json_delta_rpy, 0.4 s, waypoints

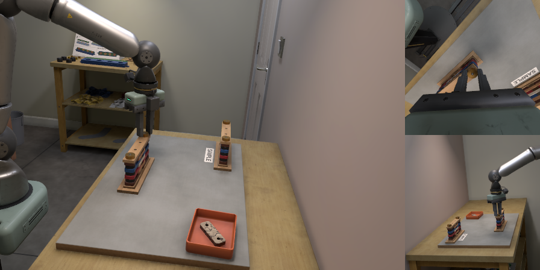R 157 -389 125, 0 0 -100, 78 -63 0, 24. Base. Camera -752 -579 501, 93 2 -38, 5 -99 8

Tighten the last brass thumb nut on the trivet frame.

{"arm": {"position": {"x": 0.1, "y": 0.0, "z": 0.1}, "rotation": {"roll": 0.0, "pitch": 0.0, "yaw": -48.3}, "grip": 0.19}, "base": {"forward": 0.1, "left": 0.0, "turn_left": 0.0}}
